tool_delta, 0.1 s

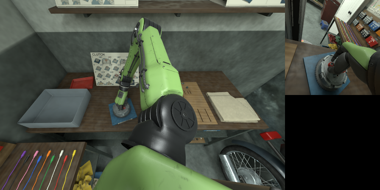R -135 602 360, 0 100 0, -45 0 -89, 12, tips 15 28 124, 15 66 125, 6 44 74, -10 41 66. Base. Head -66 52. Camera 692, 0 79 61, 100 0 0

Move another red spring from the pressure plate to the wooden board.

R500500500500500500494t499505500i500495500m500500500r500500500 B500500500
